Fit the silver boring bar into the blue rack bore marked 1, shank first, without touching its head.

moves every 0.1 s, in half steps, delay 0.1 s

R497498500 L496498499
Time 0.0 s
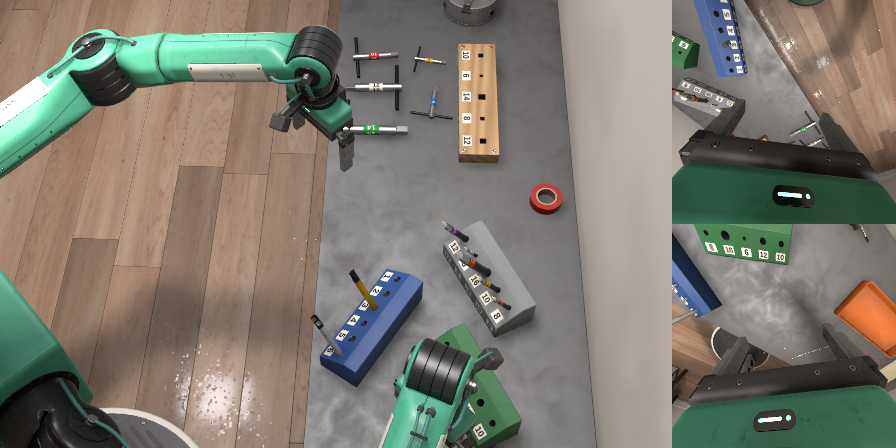C557 R519835377500600500567500426110e479817302 L479815494501600500434501575110e390783513

L495502496498498499500
L493508492496496499496
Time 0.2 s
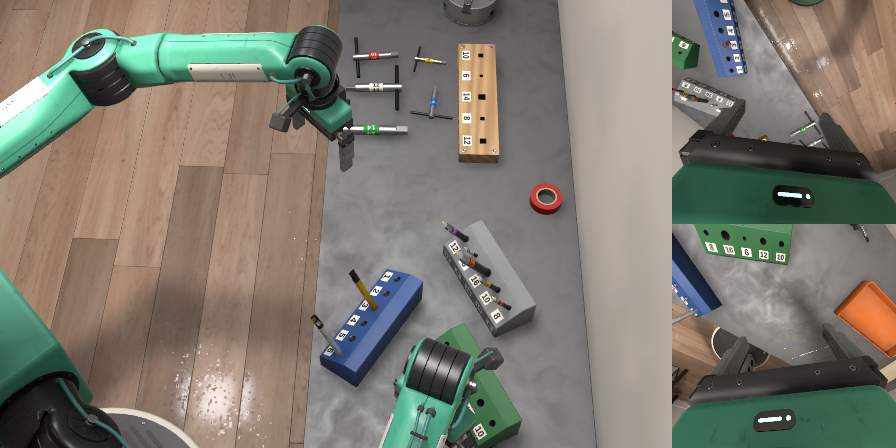C557 R519835377500600500567500426110e479817302 L479815494501600499434501575110e390783513

L490518487490492500500
L488526479484488501490
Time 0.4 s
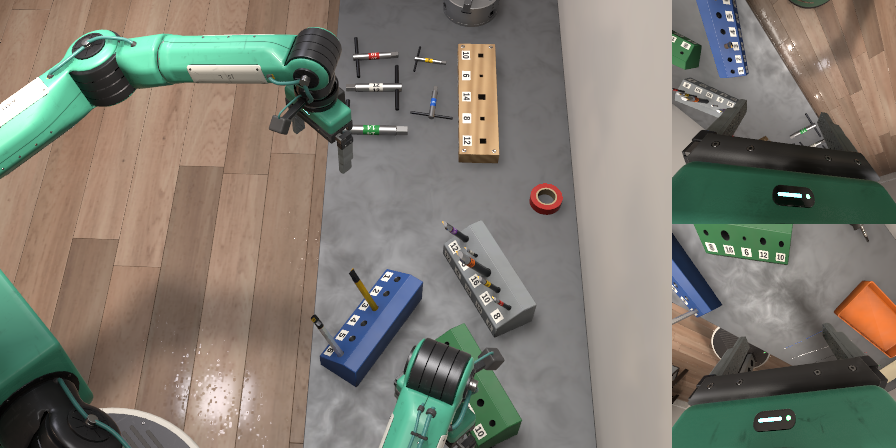C557 R519835377500600500567500426110e479817302 L479817493501600496432503573106e389785514

L487534470477482500500
L485540464473478500490
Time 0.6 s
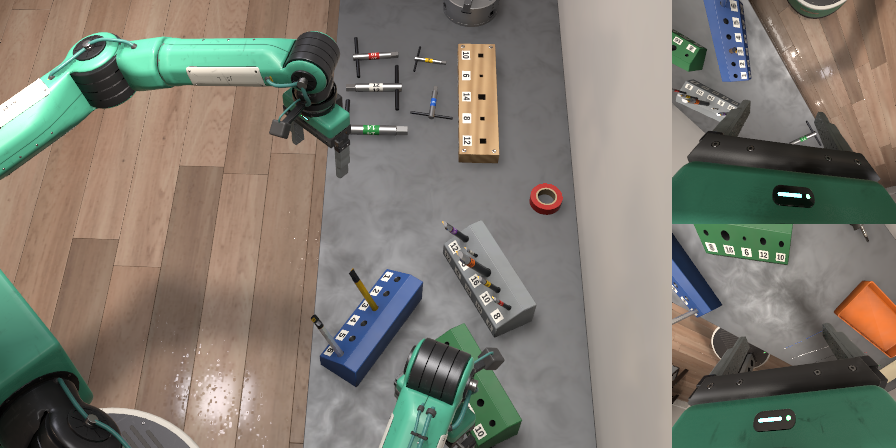C557 R519835377500600500567500426110e479817302 L478820490501599489427509568096e389789516

L483544460471476498500
L483546460471476498491
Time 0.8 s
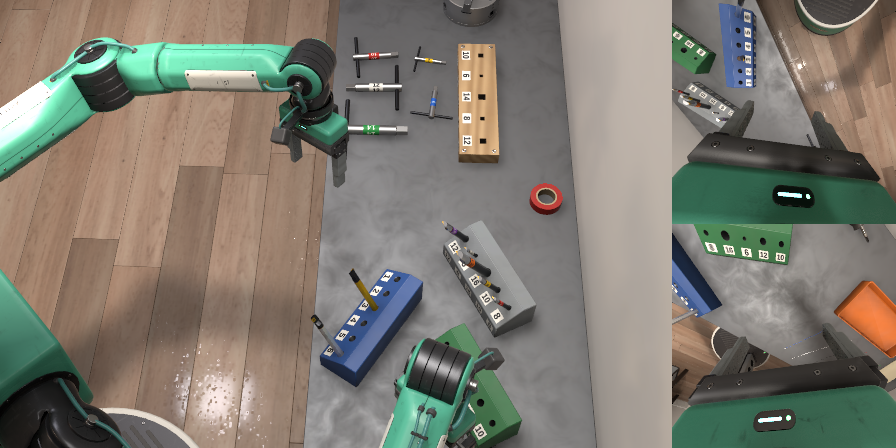C557 R519835377500600500567501426110e479817302 L476825485503598478421516560086e386795518

L484546461470476500500
L486544459468478499490
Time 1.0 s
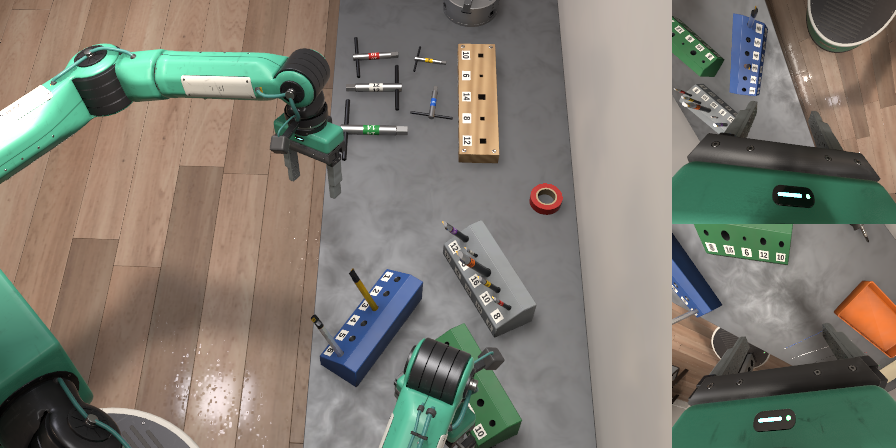C557 R519835377500600500567500426110e479817302 L475830481505595468417522551077e384802521

L486544459468478499500
L486544459470476500490
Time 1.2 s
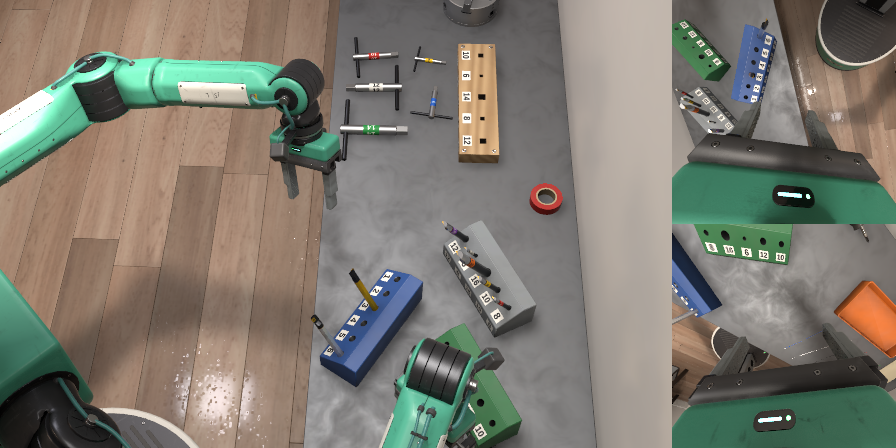C557 R519835377500600500567501426110e479817302 L474835477509590458413527541067e381809523

L487544460470476500500
L488542459470476500490
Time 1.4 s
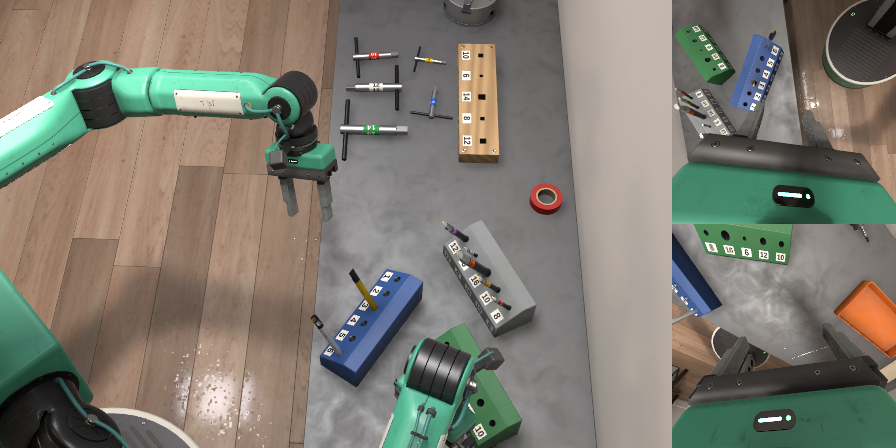C557 R519835377500600500567500426110e479817302 L473840473513585450410531529057e378816524

L488542459470476500500
L488540459470476500491
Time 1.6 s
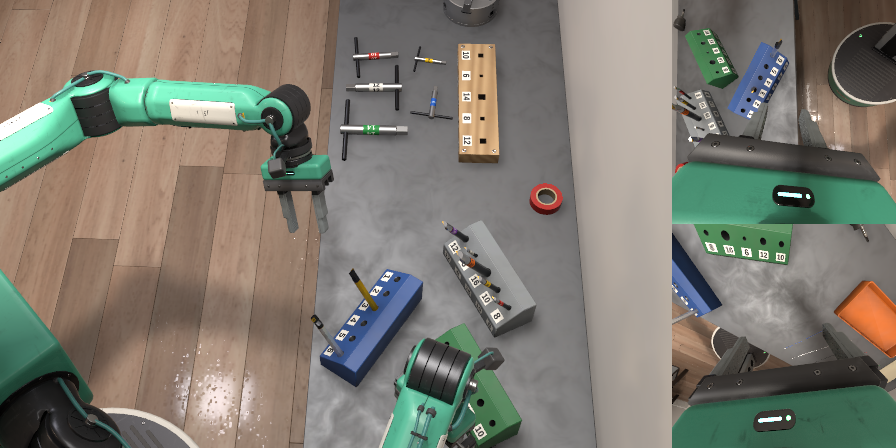C557 R519835377500600500567500426110e479817302 L472845468518579442407533518047e375823525

L490540460468476499500
L491542458468476499492
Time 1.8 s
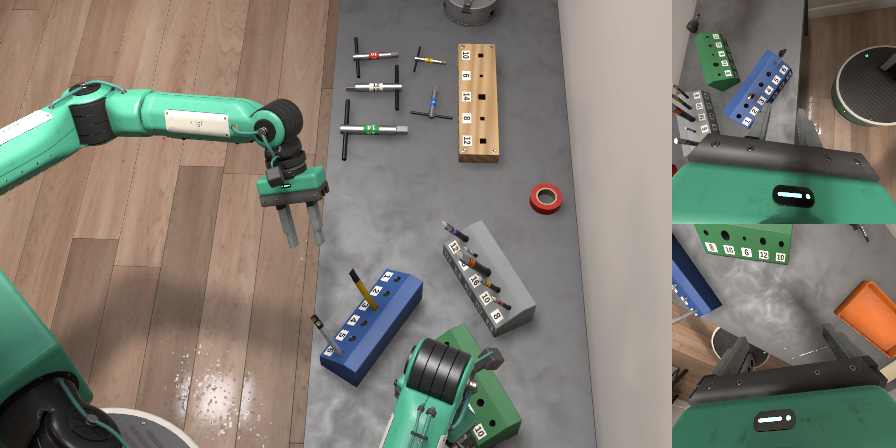C557 R519835377500600500567500426110e479817302 L471849464523572435406535505038e371831525

L491542458470476500500
L493538460471476498500
